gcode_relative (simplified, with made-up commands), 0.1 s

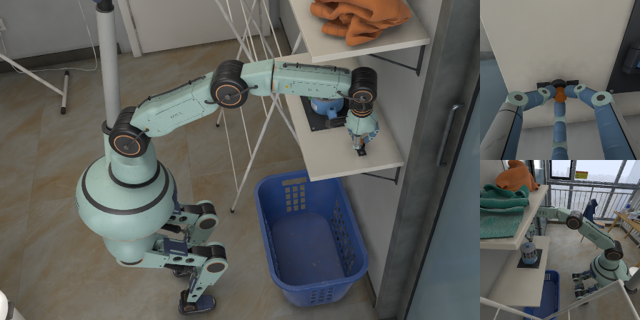R 618 -192 31, 9 13 -99, 56 81 16, 15, tips 0 -15 147, 14 8 146, -14 7 147. Base. Camera 134 -1226 1245, 8 66 -75, 97 -21 -9

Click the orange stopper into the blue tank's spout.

G91 G1 X0.0 Y0.0 Z0.0 A0.0 B0.0 C0.0 S0.3
M100 (index) -1.1 -0.3 -0.6
M100 (middle) 1.5 -1.1 -0.6
